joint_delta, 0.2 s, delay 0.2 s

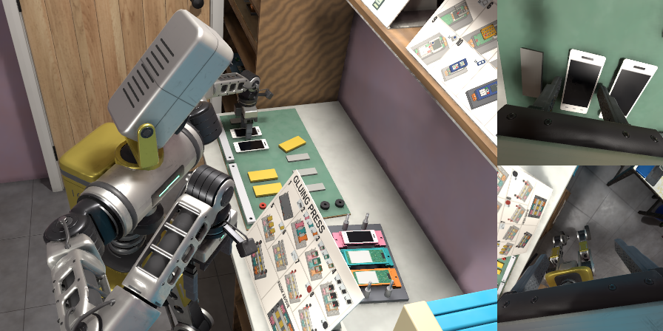R joints 107 41 -64 117 -59 116 -94, 307 -150 419, 0 0 -100, 0 -100 0, 110. L joints 115 136 -116 58 -101 74 -30, -65 710 29, 0 0 -100, 67 -74 0, 61. Torso joints 461. Base. Camera 622 -668 1211, -33 68 -66, 88 48 5

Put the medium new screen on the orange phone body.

L491501508508503505508485 B500500500
